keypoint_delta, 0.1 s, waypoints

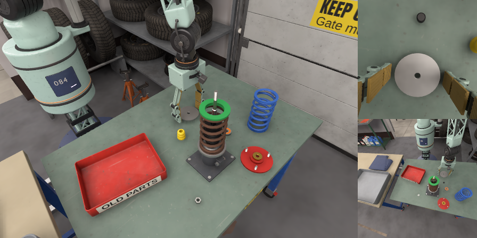R 3 643 682, 0 100 0, -76 0 -65, 110. Camera 665, -4 71 70, 100 6 0

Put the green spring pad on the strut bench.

R500474499501499499499499501
